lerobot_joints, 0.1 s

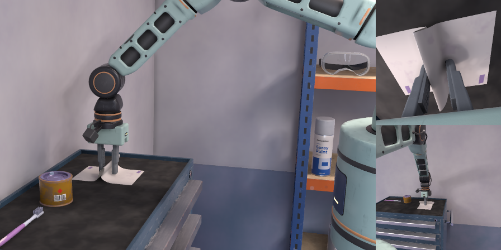R joints 5 64 11 73 -14 44 -80, 696 13 -1, 0 0 -100, 100 0 0, 21. Torso joints 320. Camera 271 1157 413, 19 -95 -23, -98 -21 2
{"j1.pos": 5.0, "j2.pos": 63.6, "j3.pos": 10.5, "j4.pos": 73.3, "j5.pos": -13.5, "j6.pos": 44.3, "j7.pos": -80.5, "grip.pos": 26, "t1.pos": 320.1}

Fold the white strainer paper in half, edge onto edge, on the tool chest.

{"j1.pos": 5.1, "j2.pos": 62.2, "j3.pos": 10.8, "j4.pos": 73.7, "j5.pos": -13.4, "j6.pos": 45.3, "j7.pos": -80.5, "grip.pos": 17, "t1.pos": 320.2}
